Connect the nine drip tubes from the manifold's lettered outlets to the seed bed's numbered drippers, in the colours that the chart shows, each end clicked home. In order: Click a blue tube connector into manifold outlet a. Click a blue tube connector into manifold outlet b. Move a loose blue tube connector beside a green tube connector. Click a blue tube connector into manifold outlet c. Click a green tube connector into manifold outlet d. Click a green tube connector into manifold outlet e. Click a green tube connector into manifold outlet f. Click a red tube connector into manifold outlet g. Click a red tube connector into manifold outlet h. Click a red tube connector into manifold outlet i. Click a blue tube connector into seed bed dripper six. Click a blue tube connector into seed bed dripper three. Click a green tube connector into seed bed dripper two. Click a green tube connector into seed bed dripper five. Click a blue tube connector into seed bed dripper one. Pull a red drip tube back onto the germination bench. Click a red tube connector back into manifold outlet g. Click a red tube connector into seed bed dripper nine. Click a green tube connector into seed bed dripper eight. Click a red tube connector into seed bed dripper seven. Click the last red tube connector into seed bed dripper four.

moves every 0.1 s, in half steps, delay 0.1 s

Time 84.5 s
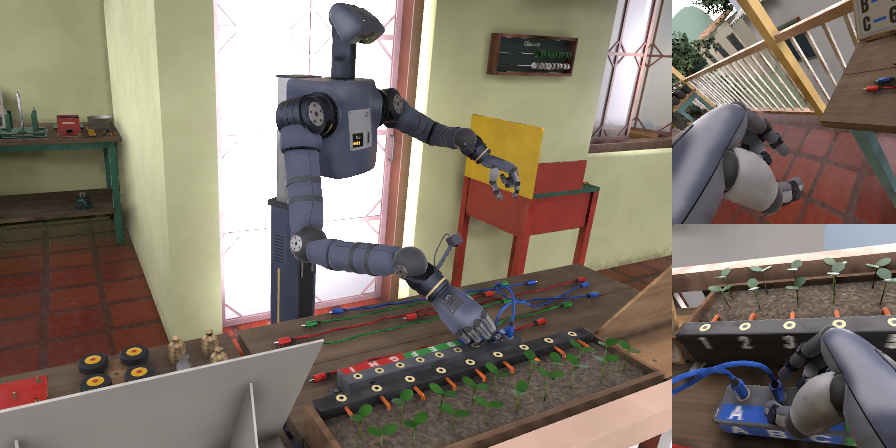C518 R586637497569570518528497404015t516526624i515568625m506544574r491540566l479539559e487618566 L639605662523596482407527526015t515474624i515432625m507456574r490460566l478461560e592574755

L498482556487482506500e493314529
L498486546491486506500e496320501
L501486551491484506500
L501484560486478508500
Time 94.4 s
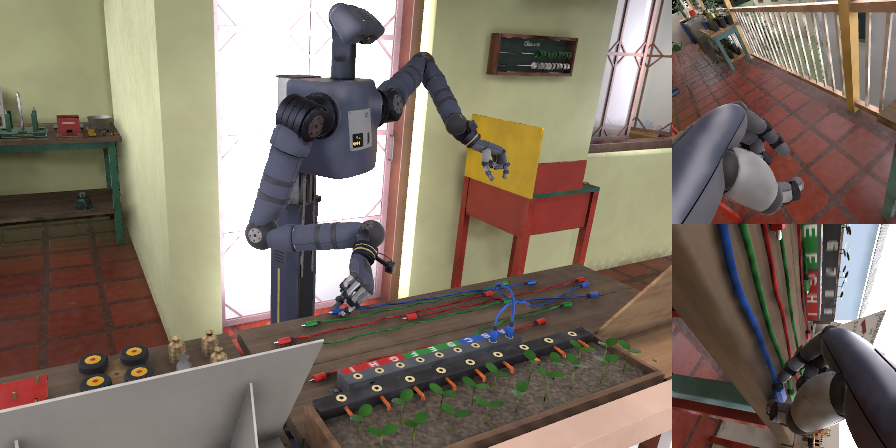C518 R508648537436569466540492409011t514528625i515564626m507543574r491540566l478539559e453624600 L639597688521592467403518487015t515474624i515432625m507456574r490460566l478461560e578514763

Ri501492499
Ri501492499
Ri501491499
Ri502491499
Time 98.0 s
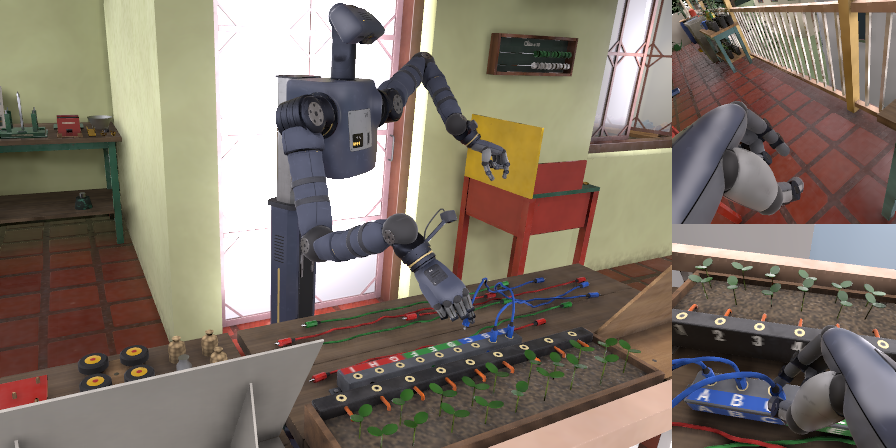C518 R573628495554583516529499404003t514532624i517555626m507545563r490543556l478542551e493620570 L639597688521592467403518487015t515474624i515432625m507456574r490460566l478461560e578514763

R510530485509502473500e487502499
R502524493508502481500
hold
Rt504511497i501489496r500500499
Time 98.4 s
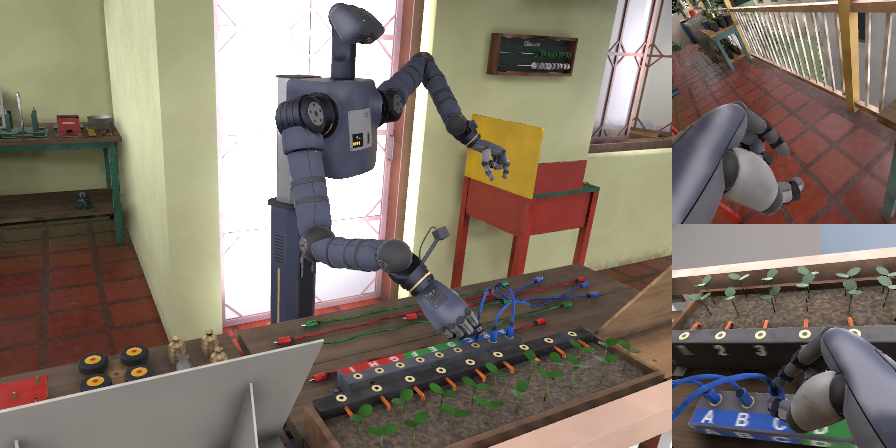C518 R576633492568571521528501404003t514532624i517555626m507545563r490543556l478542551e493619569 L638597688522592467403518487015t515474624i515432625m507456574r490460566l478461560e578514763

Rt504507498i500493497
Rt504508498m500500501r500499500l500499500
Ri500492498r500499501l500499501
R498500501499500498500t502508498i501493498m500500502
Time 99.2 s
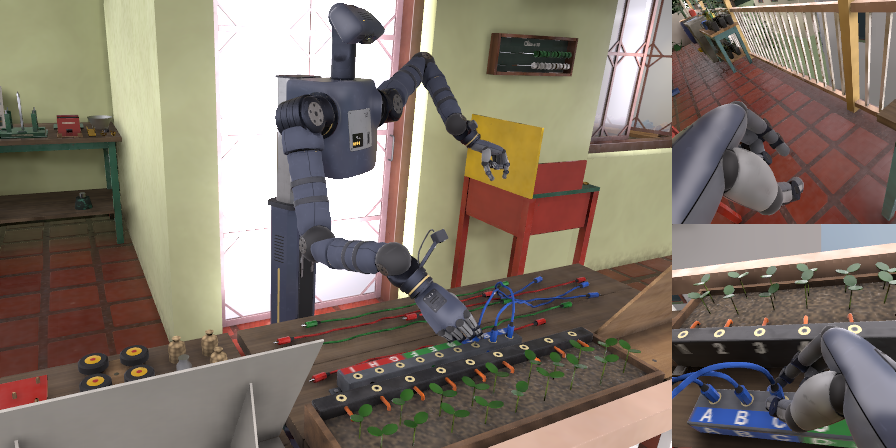C518 R576634492568570521528501404004t516531625i516556626m507545565r490542557l478541552e492620570 L639597688521592467403518487015t515474624i515432625m507456574r490460566l478461560e578514763

R498512499500500500500
R498516501496500499500t501511497i502490497r500501499l501500499
R500518500t500512496i502489496
Rt499514495i502487495m500500499
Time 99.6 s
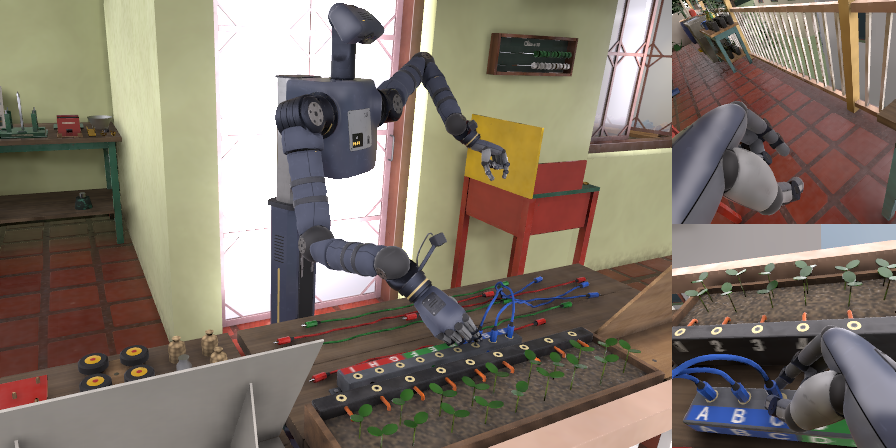C518 R575636492569570520528500404002t518532625i516555626m507545564r490543557l478541552e492620570 L638597689522592467403518487015t515474624i515432625m507456574r490460566l478461560e578514763

R500506500t499512496i502486494
Rt500509497i502490496
Rt499498502i500502501m499499511r500497510l500498508
Rt499500502
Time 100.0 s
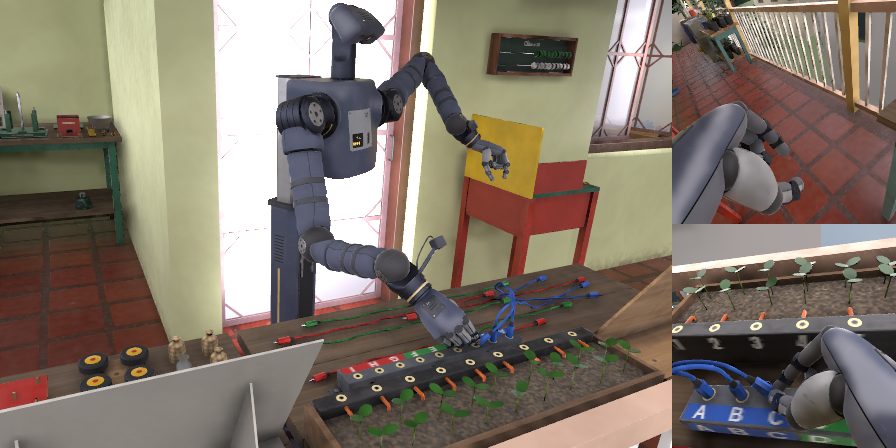C518 R575637491568570520528500404000t516538623i517549624m507545563r490543557l479541551e492620571 L639597688521592467403518487015t515474624i515432625m507456574r490460566l478461560e578514763

Rt499501501
Rt499504500
Rt500505500
Rt500505500
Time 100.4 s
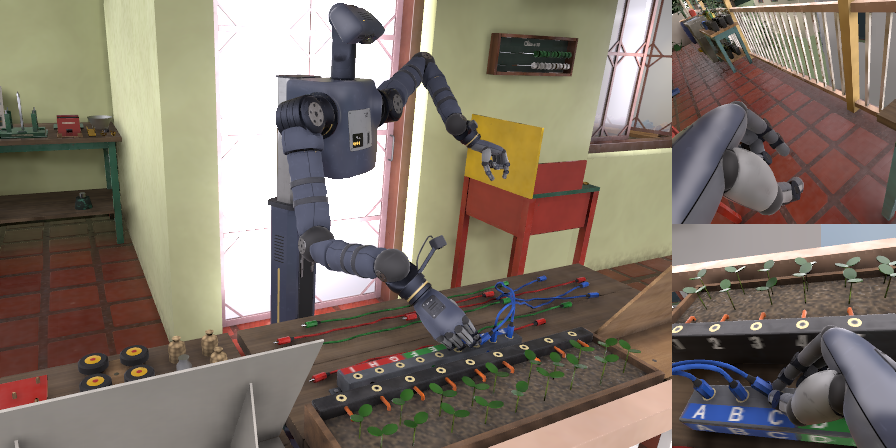C518 R575637491568570520528500404000t515539624i517552625m506544574r490540566l478539559e492620571 L639597688521592467403518487015t515474624i515432625m507456574r490460566l478461560e578514763

Rt500506498i500494498r500500499
Rt501512495i502487495m500500497r500500497l501500498
Rt501517493i503481493
Rt502517493m500500497r500500497l501501497
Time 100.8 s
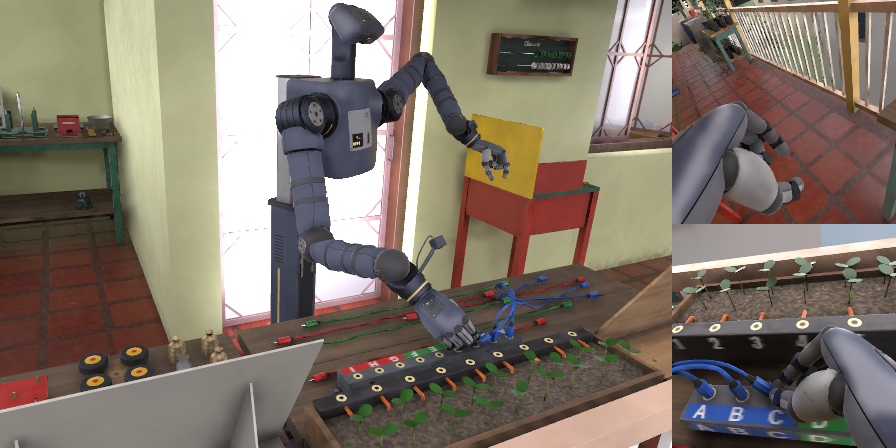C518 R575637491568570520528500404000t515541624i517551625m506544572r490540564l479539558e492620571 L639597688521592467403518487015t515474624i515432625m507456574r490460566l478461560e578514763

Rm500500497r500500497
Rt501512496i500489496m500500497r500500497l500500498
Rt501509498i499494498m500500497r500500497l500500498
R500500500501500502500t501508498i500495498r500501499
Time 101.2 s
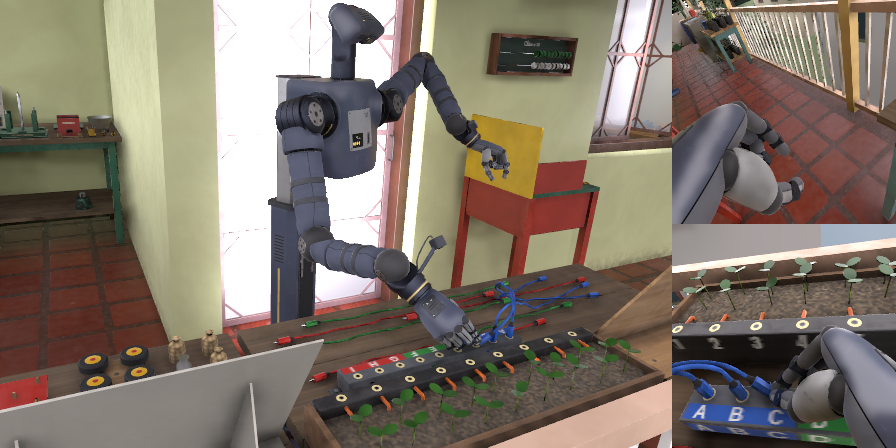C518 R575637491568570520528500404000t514540624i517549625m506544569r490540561l479540555e492620571 L639597688521592467403518487015t515474624i515432625m507456574r490460566l478461560e578514763

R500498500498498509500t501505499i500499500m501500500r500501500l500501500
R502494499496498518500t501495500i499509501m500500504r500500502l500500502
R504490499495496526500t501487499i498517500m500500506r500498503
R504488499494496533500t501487499i498518500m500500506r500498503
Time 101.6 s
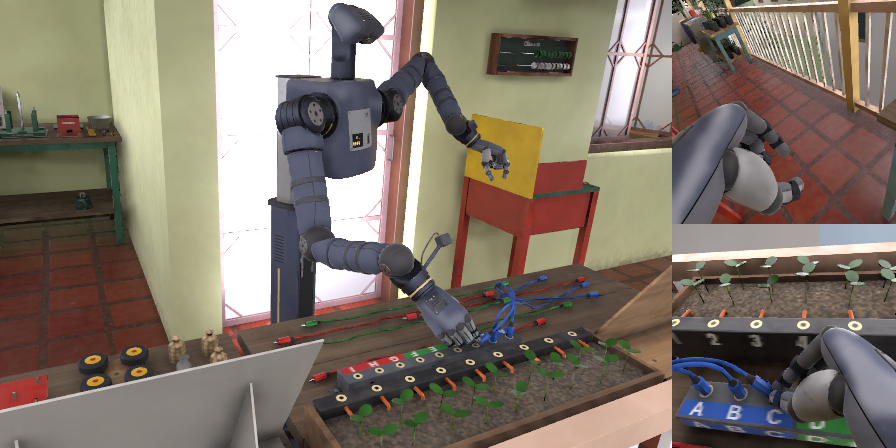C518 R575637491561577520529501404000t515538625i516553626m506544570r490540561l479540555e493619569 L638597688522592467403518487015t515474624i515432625m507456574r490460566l478461560e578514763

R504486499495496535500i499512499m500500503r500500502l500500502
R506488500493496535500t500496500r500500502
R508490500493496535500i500501500r500501501l500500502
R513490501493496537500r500501501
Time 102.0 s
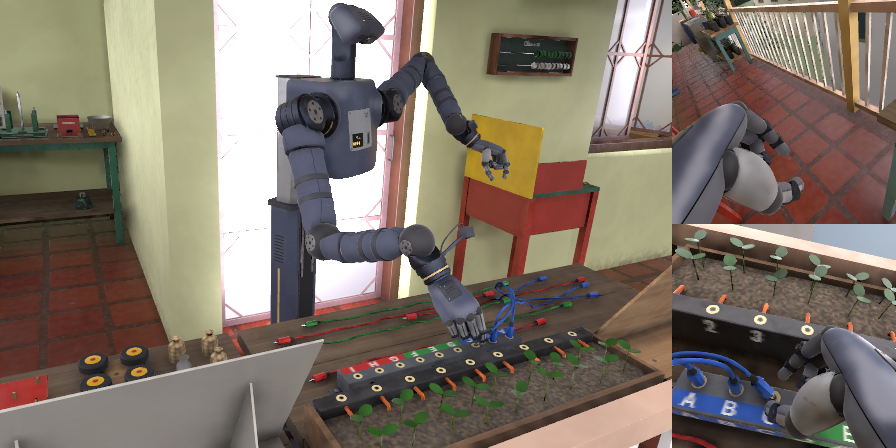C518 R576635491538591517532504405015t515526624i515568626m506544574r491539564l478540558e497615564 L638597688522592467403518487015t515474624i515432625m507456574r490460566l478461560e578514763

R513492503493496537500r500501501l500499502
R513494503493496535500l500499501
R515496502495496535500
R515496502495496535500
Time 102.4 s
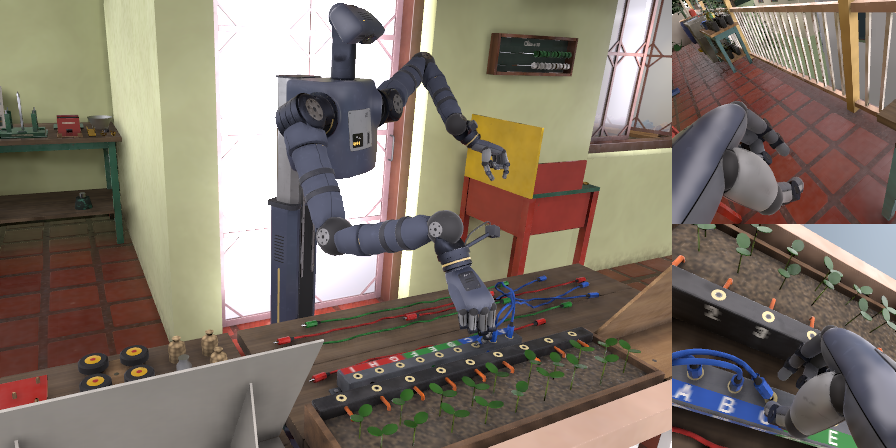C518 R577634491512598513532508406015t515526624i515567626m506544574r491540565l478539559e503610558 L639597688521592467403518487015t515474624i515432625m507456574r490460566l478461560e578514763

R511498503494498531500
R509500504494498524500
R505502503497498513500
R502500499
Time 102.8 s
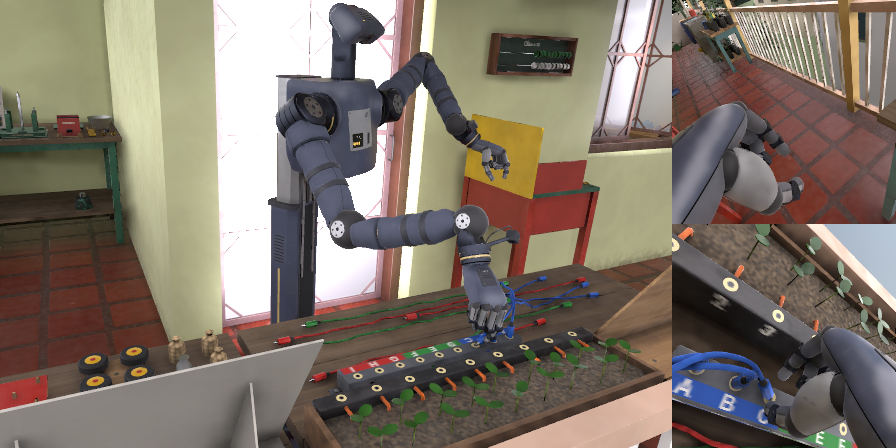C518 R579633492491599509532511406015t515526624i515567626m506544574r491540566l478539559e511604555 L639597688521592467403518487015t515474624i515432625m507456574r490460566l478461560e578514763

hold
hold
R503506503502500493500
R508512506503500489500
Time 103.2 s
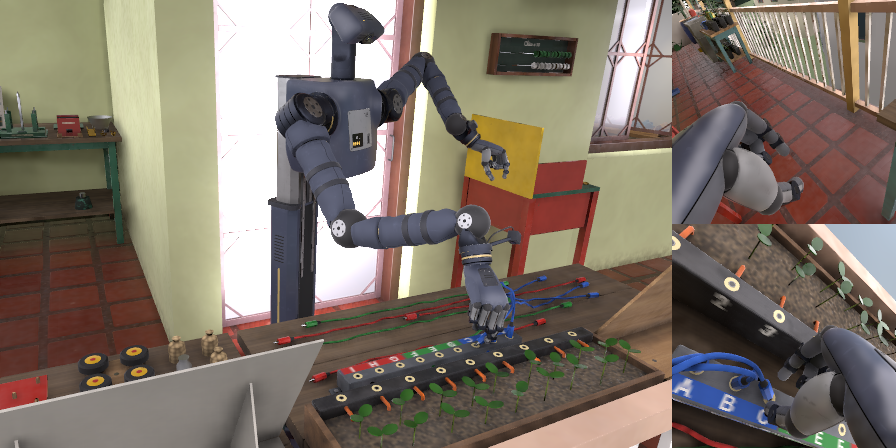C518 R579633492491599509532512406015t515526624i515567626m506544574r491540566l478539559e512603555 L638597688521592467403518487015t515474624i515432625m507456574r490460566l478461560e578514763

R508514506502498493500
R507508504
R504504501
hold
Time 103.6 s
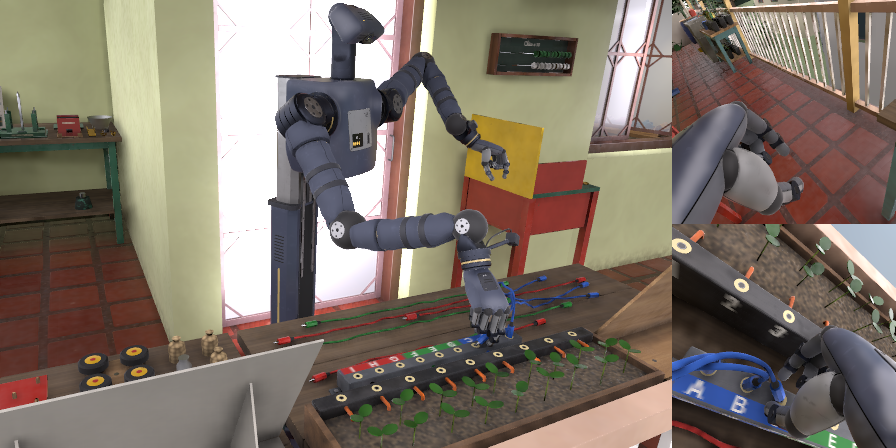C518 R581636493495599511534512407015t515526624i515567626m506544574r491540566l478539559e511604556 L638597688521592467403518487015t515474624i515432625m507456574r490460566l478461560e578514763

hold
Rt500504500i500495500
Rt500505500
Rt500505500i500494500
Rt500504500i501494500
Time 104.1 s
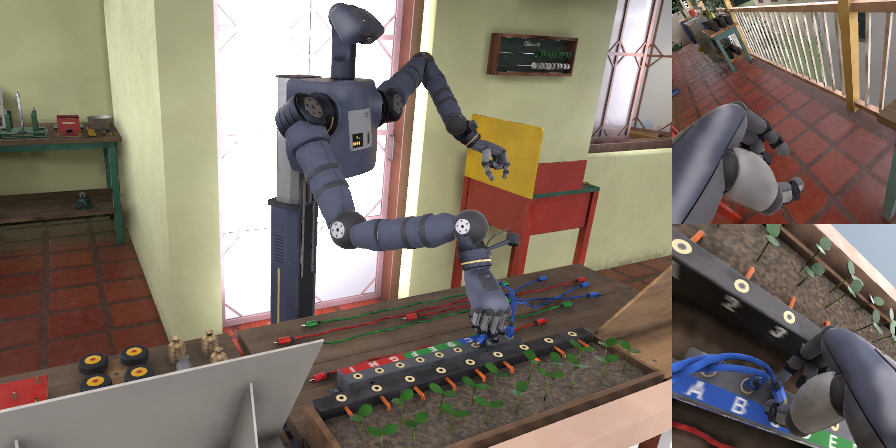C518 R581636493495599511534512407010t515529624i515564626m506544574r491540566l478539559e511604556 L638597688521592467403518487015t515474624i515432625m507456574r490460566l478461560e578514763

Rt500504500i501494500
Rt500504500i501494500
Rt499500500i500498500
Rt500505499i501494498m500500499
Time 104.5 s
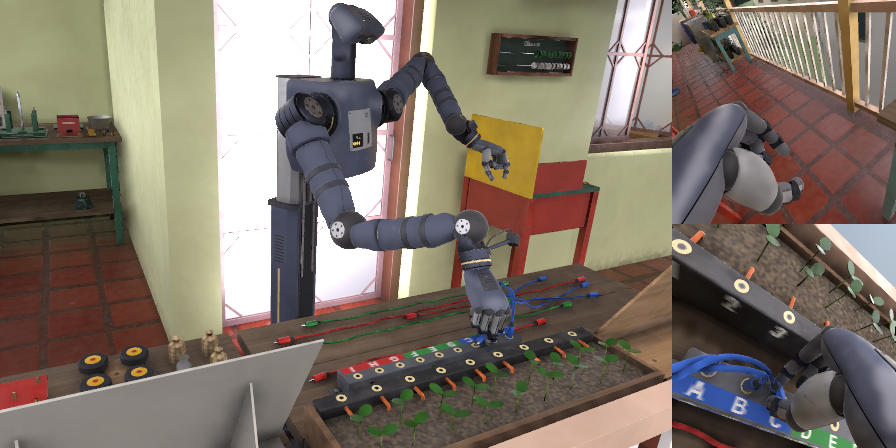C518 R581636493495599511534512407004t515532625i516559626m506544574r491540566l478539559e511604556 L639597688521592467403518487015t515474624i515432625m507456574r490460566l478461560e578514763

Rt501510497i502489496m500500497r499500497l501501498
Rt502514496i502487495
Rm500500497r500500497l501501497
Rt502514495i502487495m500500497r500500497
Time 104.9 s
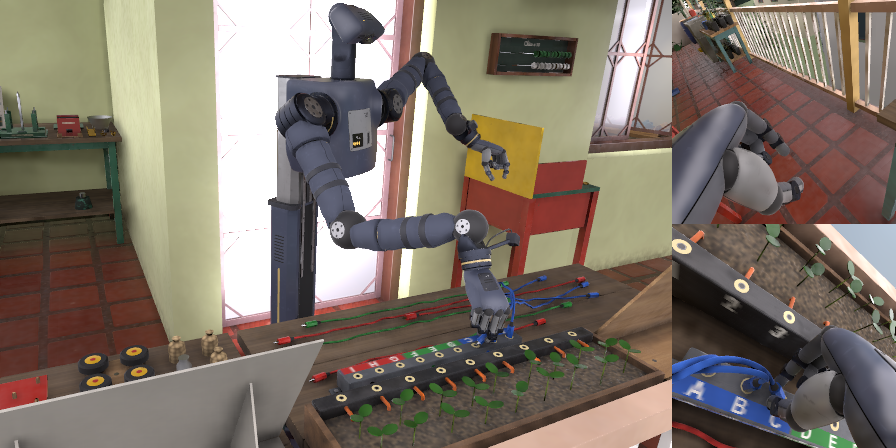C518 R581636493495599511534512407002t515533624i517557626m506544572r490540563l479540558e511604556 L639597688521592467403518487015t515474624i515432625m507456574r490460566l478461560e578514763

Rm500500497l500500498
Rm500500497r500500497l500500498
hold
Rt501513496m500500497r500501497l500501498
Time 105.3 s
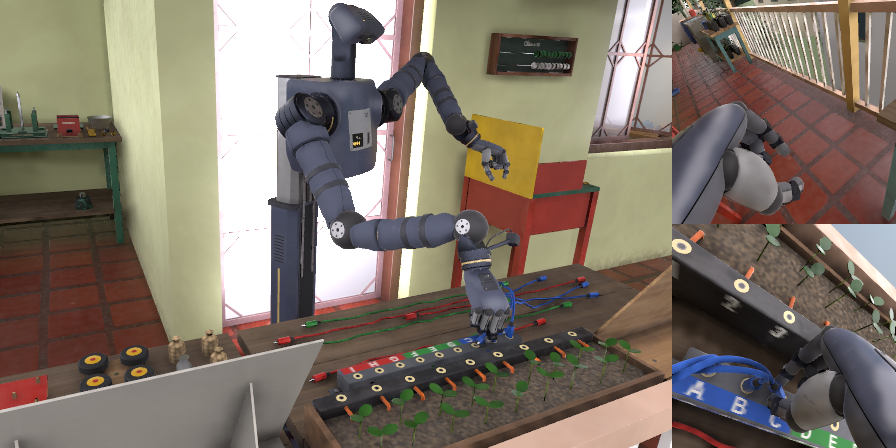C518 R581636493495599511534512407002t515533624i517557626m506544568r490540560l479540555e511604556 L639597688521592467403518487015t515474624i515432625m507456574r490460566l478461560e578514763

R498500501501500498500t502517495i502483494m500500497l500501498
R496500501504502491500i502483493m500500497r500501498l500501498
R494498500504502482500t502518494m500500497r500501498l500501498
R491498498504502476500i502482493m500501498
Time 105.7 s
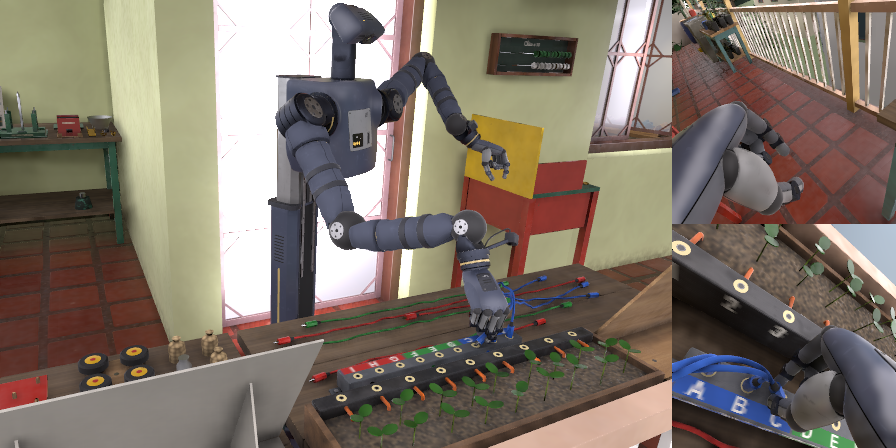C518 R581636493498599512533512406002t515534624i517557626m506544565r490541558l478541553e510605557 L639597688521592467403518487015t515474624i515432625m507456574r490460566l478461560e578514763

R489498497505504472500
R487498497505504472500t503518494i503483493r499502499
R487498497505504472500
R489500497505504472500
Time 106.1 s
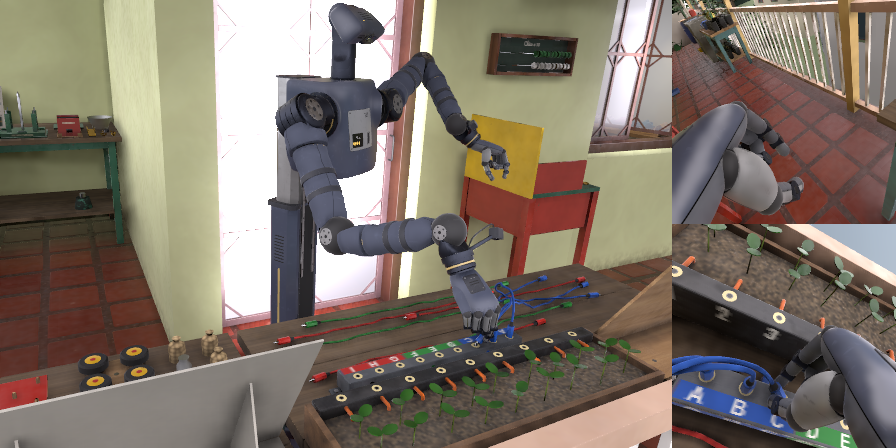C518 R580635493518597515533508406002t515534624i516557626m506545563r490542556l478542551e504610559 L639597688521592467403518487015t515474624i515432625m507456574r490460566l478461560e578514763

R489502499507504471500
R487502499507504471500
R487502499505504472500
R489502499505504472500
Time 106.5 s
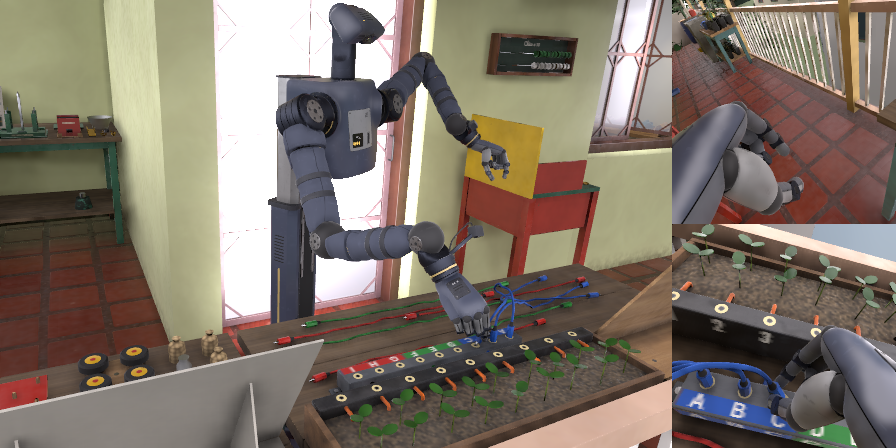C518 R578635492540590518532505405002t515534624i516556626m506545563r489543556l478542551e498614563 L639597688521592467403518487015t515474624i515432625m507456574r490460566l478461560e578514763

R489504499505504472500
R489504499505504472500
R489504499505502474500
R491504498505502478500
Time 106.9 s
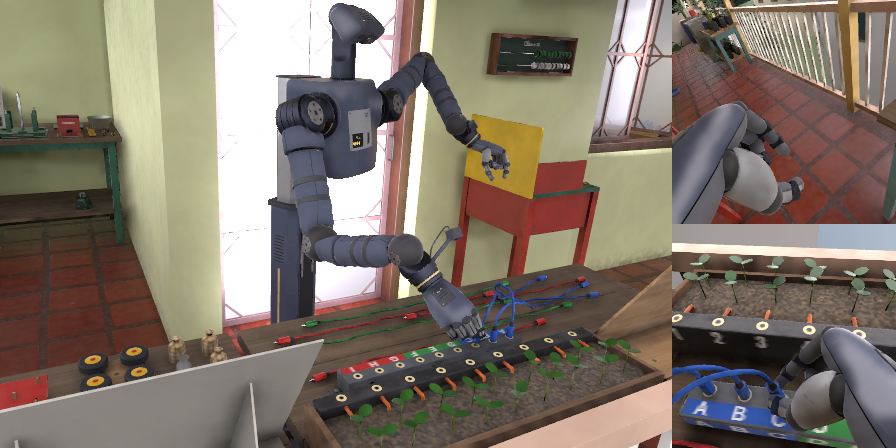C518 R576635492559579519530502404002t515534624i516556626m506545563r489543556l478542551e494618568 L639597688521592467403518487015t515474624i515432625m507456574r490460566l478461560e578514763

R494504500504502484500
R496504501502502491500
R498506501
R500508500
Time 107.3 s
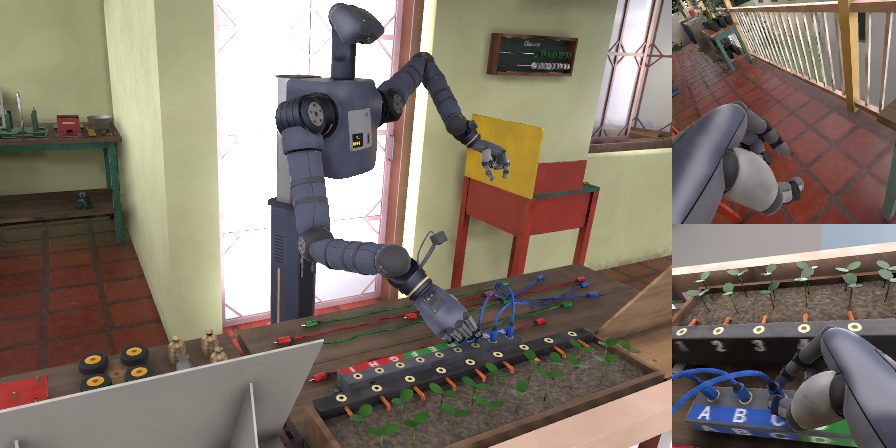C518 R575635492568570520528500404002t515534624i516556625m506545563r489543556l478542551e492620570 L638597688521592467403518487015t515474624i515432625m507456574r490460566l478461560e578514763

R500508500
hold
hold
R498512501498500501500t503521492i504481492
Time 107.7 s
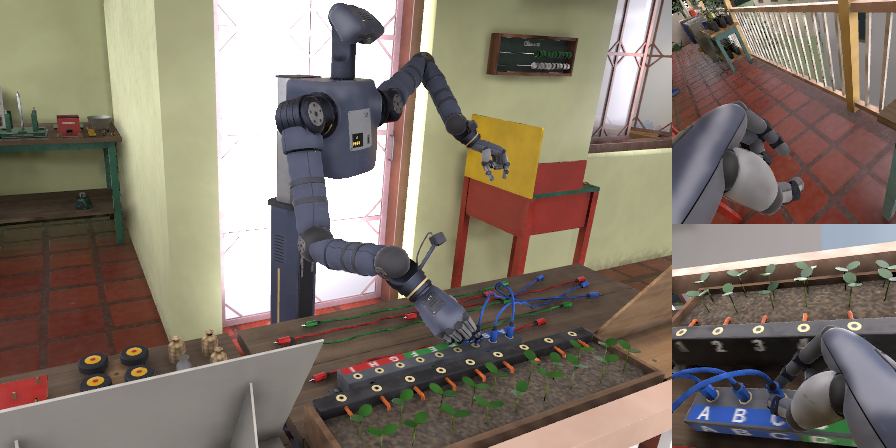C518 R575635492569570520528500404002t515534624i516556625m506545563r489543556l478542551e491620570 L638597688522592467403518487015t515474624i515432625m507456574r490460566l478461560e578514763

R496518501494500500500t504527489i505475488
R495522503492500500500t503528488i502473487
R497524503492500500500i498473486
R499532504494500500500e484506510
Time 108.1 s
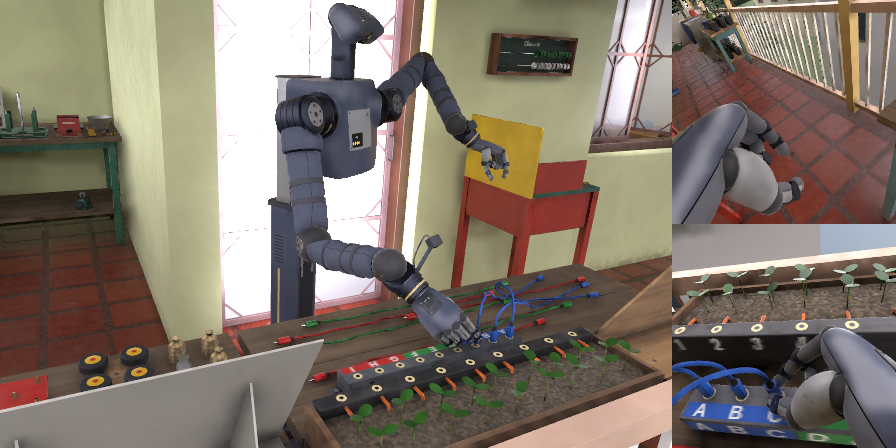C518 R574637492569570516528494404000t516540622i518552624m506545563r489543556l478542551e490621572 L638597689522592467403518487015t515474624i515432625m507456574r490460566l478461560e578514763

R501520504493500498500t502518493i504480490e481504505
R499516504t501517493i504480490
Rt497498503i500500502m500499511r501497511l501497509
hold
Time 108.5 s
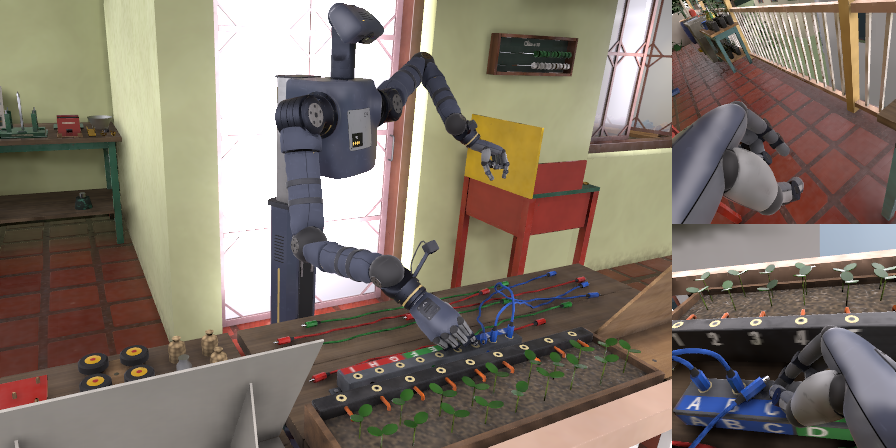C518 R574639492571570513528490404000t518543622i517551624m506545563r490543556l478542551e487622573 L638597689522592467403518487015t515474624i515432625m507456574r490460566l478461560e578514763

R501516502501498502500t497499502r500498508l501498507
Rt497500500i500495499
Rt498506498i502488496m500500499r500500499l500500499
R502516501t498507497i502487495m500500497r500500497l500500497
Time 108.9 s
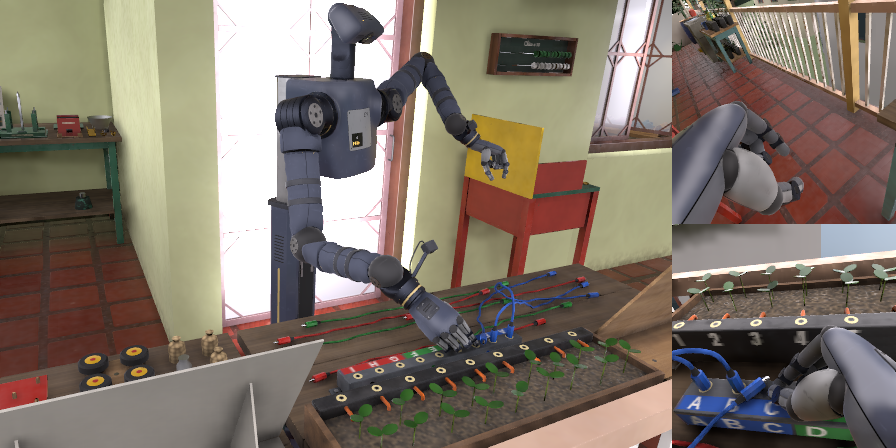C518 R574639493571569513528490405000t518543624i516554626m506544574r490540566l479539560e487622573 L638597689522592467403518487015t515474624i515432625m507456574r490460566l478461560e578514763

R504508499505500505500t498509497i502486495
R505498497510500506500m500500498r500500498
R505494497509500504500t497504498i501493497
R505490497507500502500t497502499i500499499m500500502r500500502l500500502
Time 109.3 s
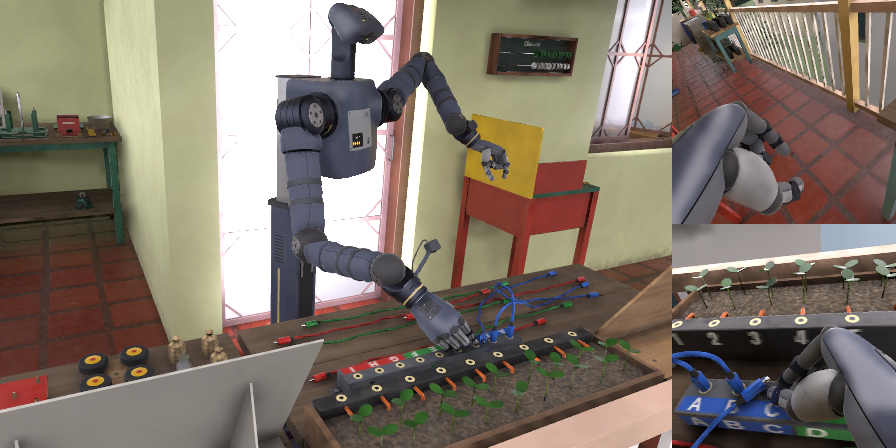C518 R574639492569570517528495404000t518541624i517551625m506544571r490540563l479539557e488621572 L638597688521592467403518487015t515474624i515432625m507456574r490460566l478461560e578514763

Rt497490500i498514501m500500504
Rt498485501i498516500r500500502
Ri499513500r500500502
Rt500492500
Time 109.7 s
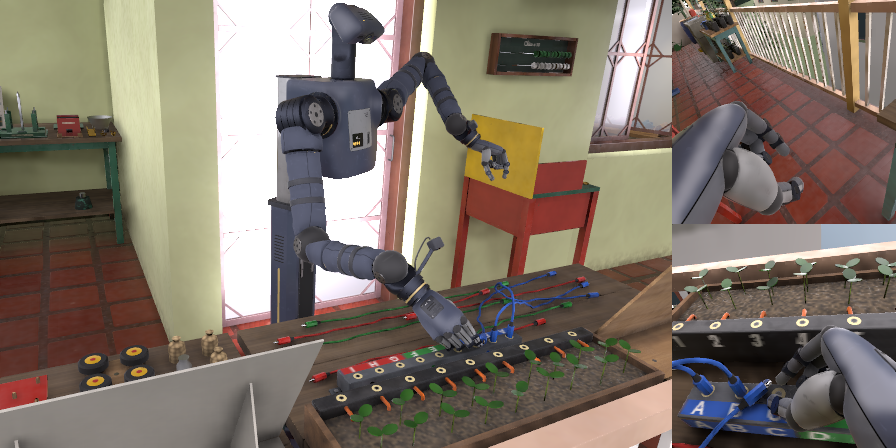C518 R575638492569570518528497404008t515531625i515564626m506544574r490540565l478539559e489620571 L638597688522592467403518487015t515474624i515432625m507456574r490460566l478461560e578514763

hold
hold
hold
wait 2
R500496500
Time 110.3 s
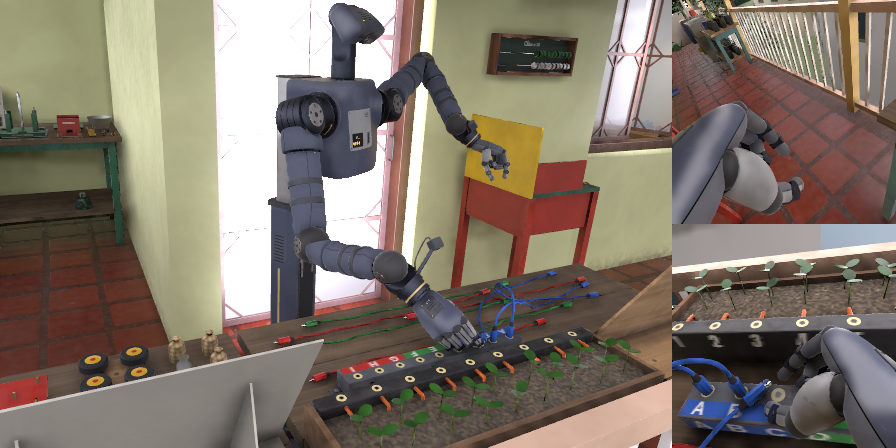C518 R575638492569570518528497404015t515526624i515567626m506544574r490540566l478539559e489620571 L639597688521592467403518487015t515474624i515432625m507456574r490460566l478461560e578514763

R500492500
R500488500495494505500
R502488499490488511500
R504486501488484516500
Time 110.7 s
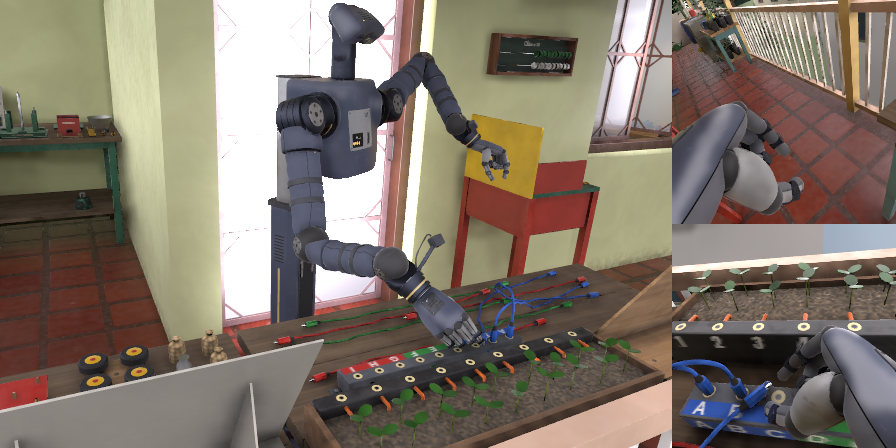C518 R575636492566573518531495405015t515526624i515567626m506544574r490540566l478539559e489620570 L639597688521592467403518487015t515474624i515432625m507456574r490460566l478461560e578514763

R507488502485480521500
R509488504485478521500
R510490506485478521500
R512492507483478521500
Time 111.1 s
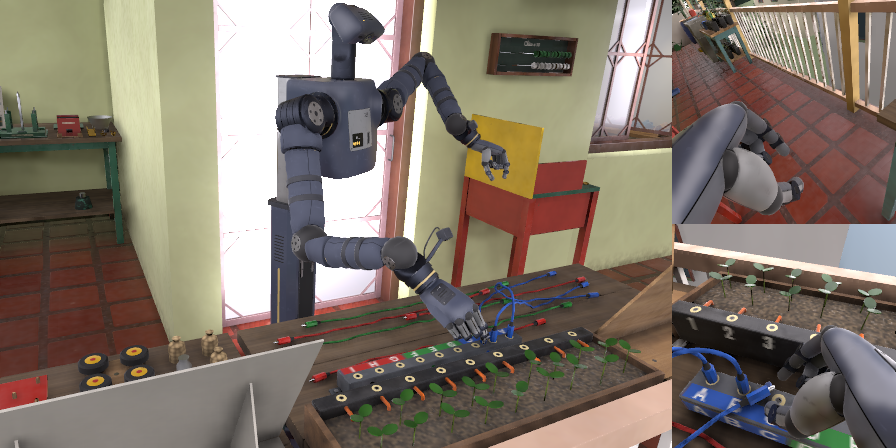C518 R576634492552583519546491412015t515526624i515567626m506544574r490540566l478539559e488617564 L639597688521592467403518487015t515474624i515432625m507456574r490460566l478461560e578514763

R512494507483478521500
R512494507485480521500
R512496507485480521500
R515498509482478519500
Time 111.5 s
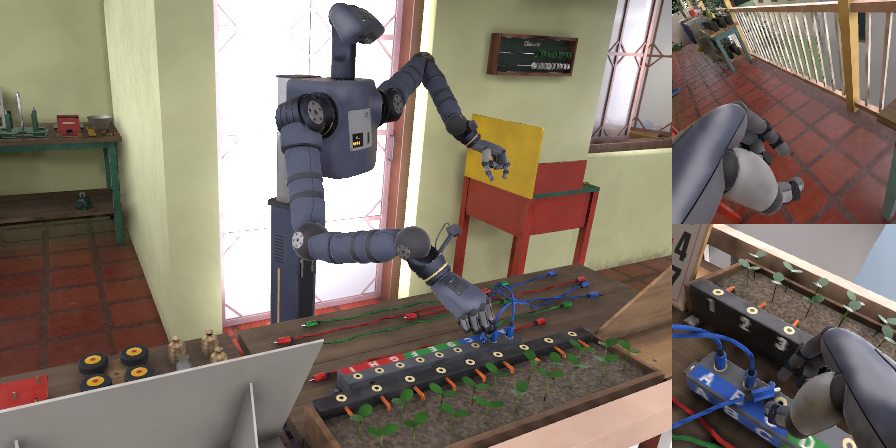C518 R578633494535593514561489422015t515526624i515567626m506544574r490540566l478539559e489613558 L639597688521592467403518487015t515474624i515432625m507456574r490460566l478461560e578514763

R515500509482478519500
R513502509485478521500
R512504507485480521500
R510504506486482516500
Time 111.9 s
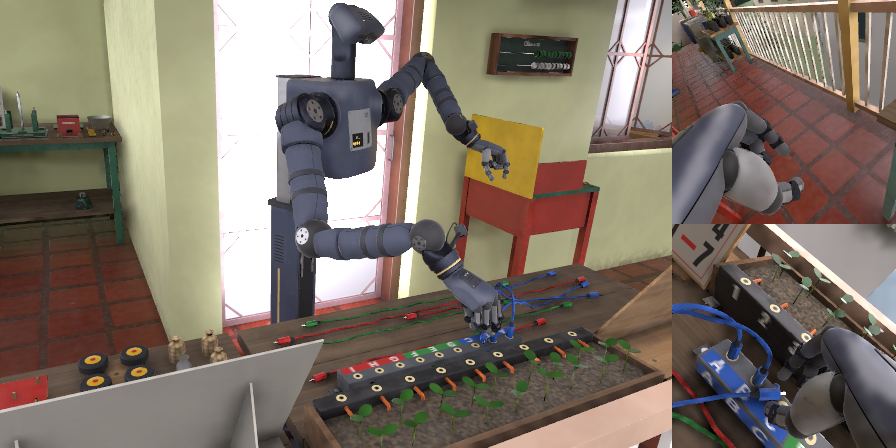C518 R580633495518598507575491435015t515526624i515567626m506544574r490540566l478539559e491610554 L639597688521592467403518487015t515474624i515432625m507456574r490460566l478461560e578514763

R505506505489486513500
R502514501
R501522502499498502500
R501522502
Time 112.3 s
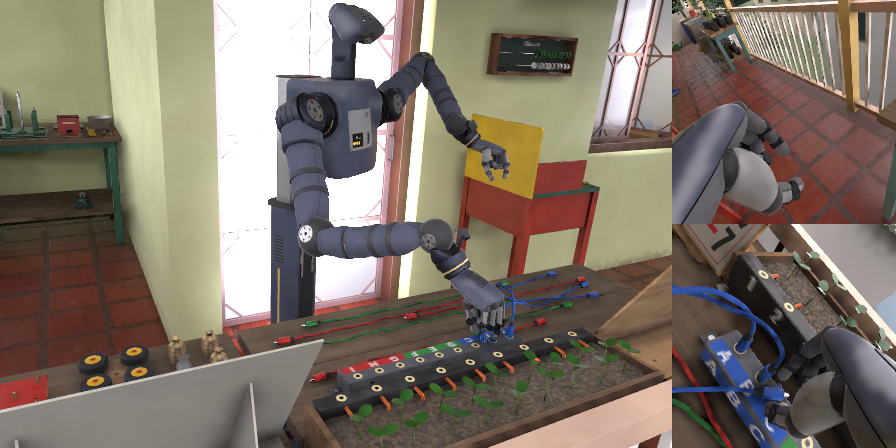C518 R581636496510600501581493442015t515526624i515567626m506544574r490540566l478539559e492608552 L639597688521592467403518487015t515474624i515432625m507456574r490460566l478461560e578514763

R500514500
R500506500
hold
Rt500504500i500495500
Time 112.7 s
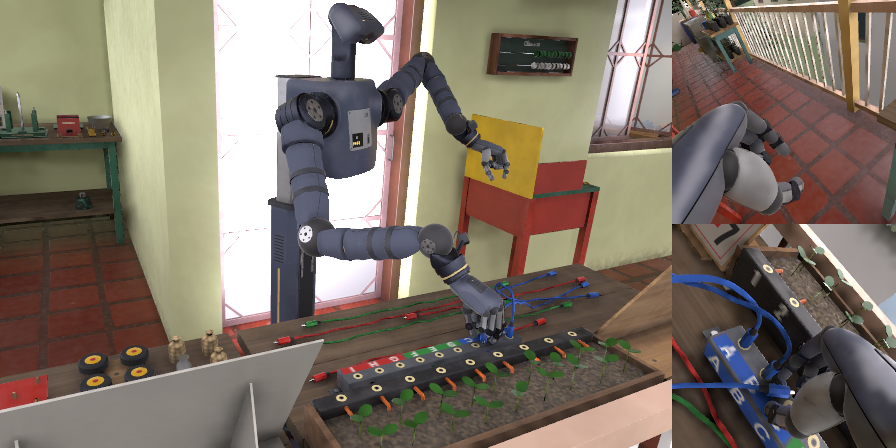C518 R581638496509600501581493442015t515526624i515567626m506544574r490540566l478539559e492609552 L638597688522592467403518487015t515474624i515432625m507456574r490460566l478461560e578514763

Rt500505500i500494500
Ri500494500
Rt500505500i501494500
Rt500504500i501494500
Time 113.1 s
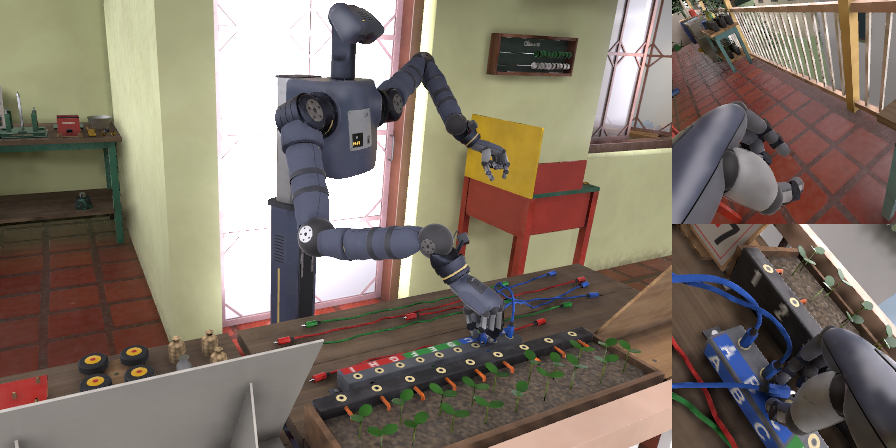C518 R581638496509600501581493442008t515530624i515561626m506544574r490540566l478539559e492609552 L638597688521592467403518487015t515474624i515432625m507456574r490460566l478461560e578514763

Rt500504500i501494500
Rt500501499i500497499
Rt500506498i501494497m500500499r500501499
Rt500510497i501490496m500500497r500500497l501501498
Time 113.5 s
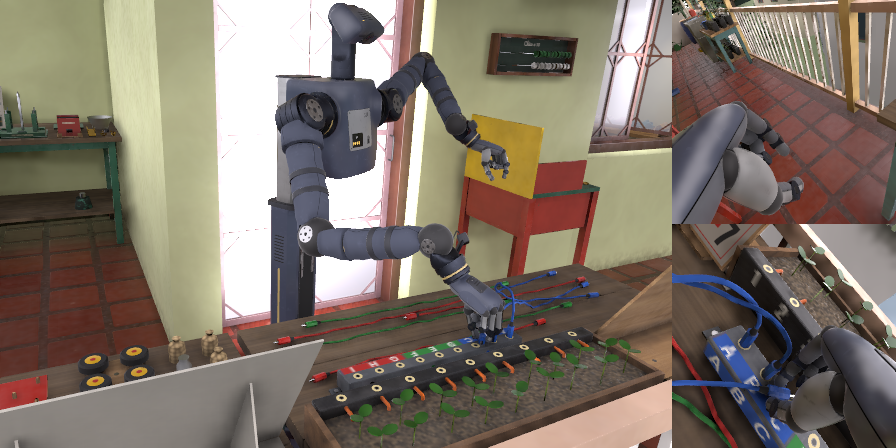C518 R581638496509600501581493442005t515531624i516557626m506544574r490540566l478539559e492609552 L638597688521592467403518487015t515474624i515432625m507456574r490460566l478461560e578514763

Rt501513496i502490496
Rm500500497r500500497l501501497
Rm500500497r500500497
Rt500510498i501490497m500500497r500500497l500500498
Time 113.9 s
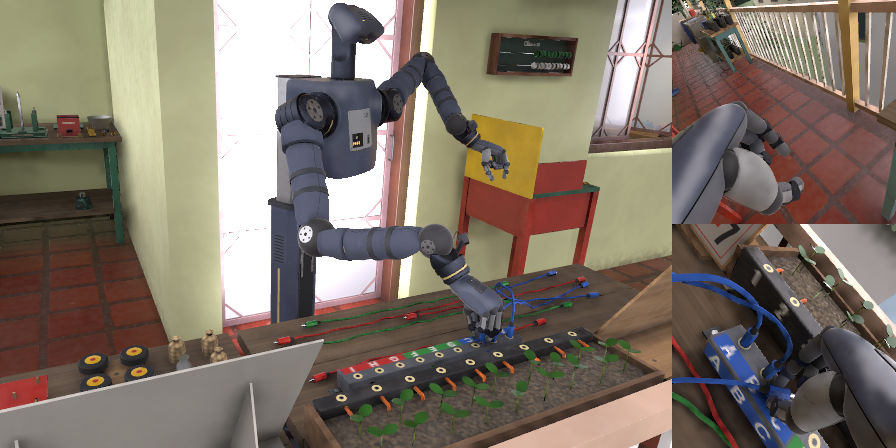C518 R581638496509600501581493442003t516532624i517557625m506544571r490540563l479540556e492609552 L638597688521592467403518487015t515474624i515432625m507456574r490460566l478461560e578514763

Rm500500497r500500497l500500498
hold
Rt501510497m500500497r500501497l500501498
R498502499500498500500
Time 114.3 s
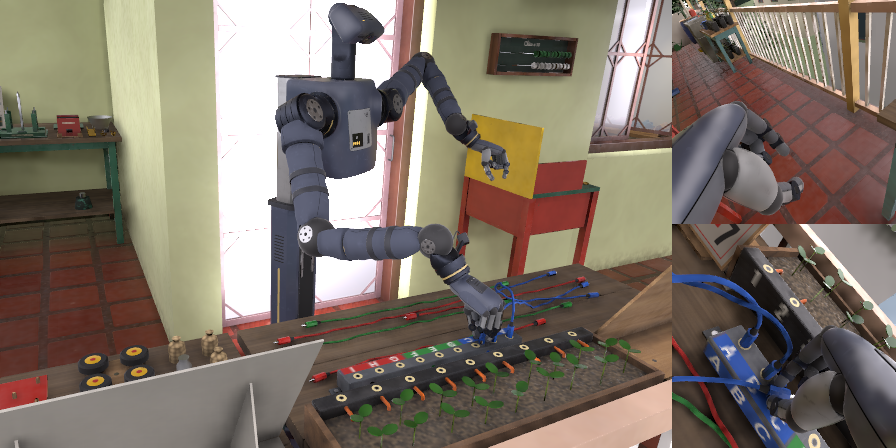C518 R581638496509600501581493442003t515533624i516557625m507544568r490540560l479540554e492609552 L638597688522592467403518487015t515474624i515432625m507456574r490460566l478461560e578514763

R488500495500492500500
R479496489500486500500i502489496m500500497r499501498l500501498
R469492485500482500500
R464492483500478500500
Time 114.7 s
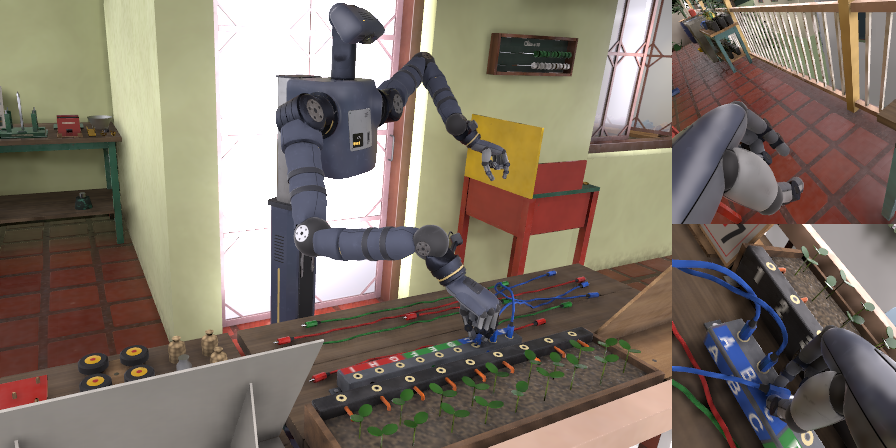C518 R578638495509600502585493448003t516533624i516557625m507544564r490541557l478542552e490608551 L639597688521592467403518487015t515474624i515432625m507456574r490460566l478461560e578514763

R462498483499476498500m500501499r500502499
R465502486499478498500
R475506490502482499500
R486508493502486499500t500507498i501493498
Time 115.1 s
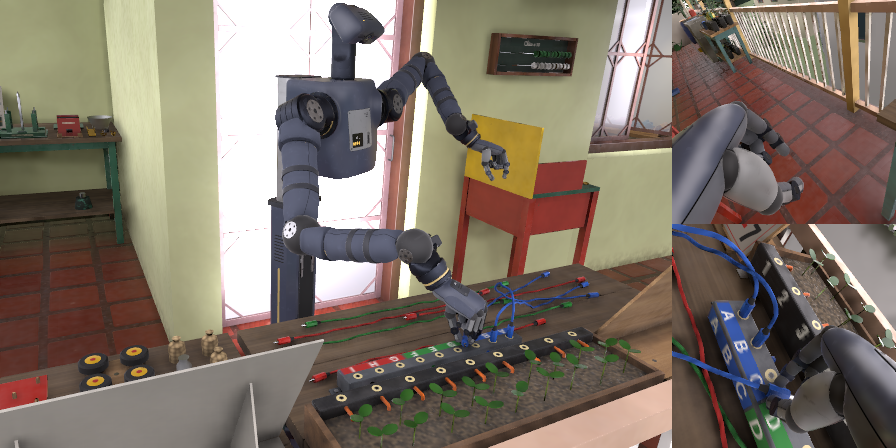C518 R570638491509600503593492463003t516533624i516556625m507545563r490543556l478542551e484606547 L638597688521592467403518487015t515474624i515432625m507456574r490460566l478461560e578514763

R495504497500492500500t500502500i500498500r500499500
Rt500499500i500501500
Rt500497500i500502500
Rt500496500i500503499
